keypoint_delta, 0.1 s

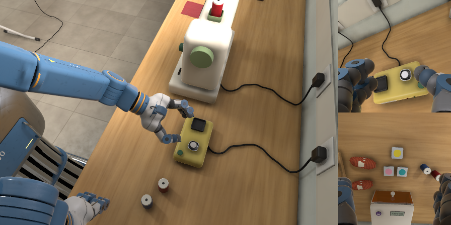R -162 499 45, 0 100 0, 32 0 95, 115, tips 0 -72 116, 15 70 117, -15 70 117. L 37 589 337, 84 50 -20, -40 32 -86, 52, tips 0 38 116, 15 -36 117, -15 -36 118. Camera 766, 1 84 54, 100 -1 0

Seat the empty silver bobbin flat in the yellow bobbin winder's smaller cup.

R500500500500500500500500500 L481484505499502497502499505t500500500i500500500m500500500
